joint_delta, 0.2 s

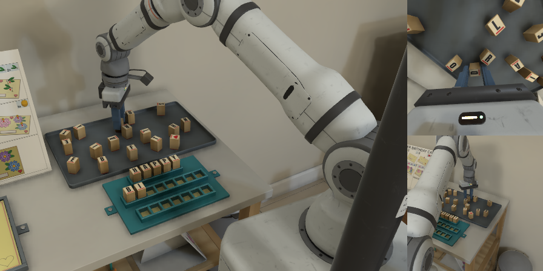R joints -21 58 70 0 53 142, 688 240 35, -1 0 -100, -86 52 1, 29. Torso joints 482. Base. Camera -284 480 670, 73 -38 -57, -43 -90 5

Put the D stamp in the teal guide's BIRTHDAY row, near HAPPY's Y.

R500500500500500500484 B500500500
